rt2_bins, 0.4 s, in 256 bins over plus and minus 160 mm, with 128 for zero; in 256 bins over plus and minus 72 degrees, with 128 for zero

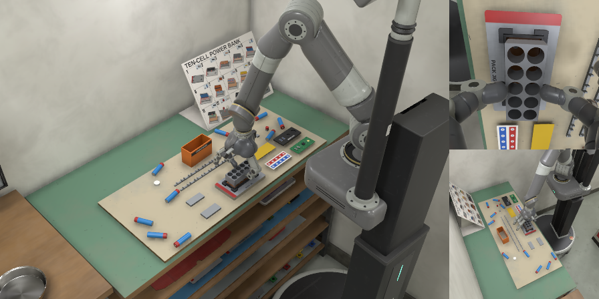R 429 183 74, 7 -3 -100, 99 11 7, 37, tips 0 -32 158, 30 95 176, 0 29 160, -30 95 176. Base. Camera -597 1073 1278, 61 -48 -63, -63 -78 0

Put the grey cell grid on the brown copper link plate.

0 127 129 122 128 128 128 217 128 128 128 128 128 128 128 128 128 128 128 128 128 128 128
